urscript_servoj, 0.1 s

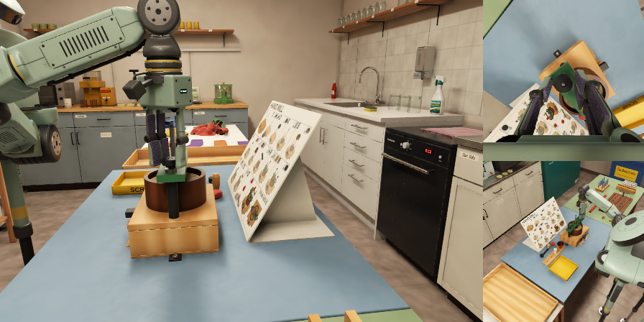R joints 92 111 -72 79 -71 110 129, 572 -404 195, 0 1 -100, -69 72 1, 40. Torso joints 596. Base. Camera 545 -1021 337, 25 94 -25, 96 -26 -1
servoj([1.6139, 1.9410, -1.2611, 1.3770, -1.2372, 1.9281, 2.2591])
rq_move(170)
set_torso([0.596])
set_base([0.000, 0.000, 0.0000])

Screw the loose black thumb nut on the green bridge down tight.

servoj([1.6050, 1.9304, -1.2490, 1.3747, -1.2525, 1.9425, 1.7365])
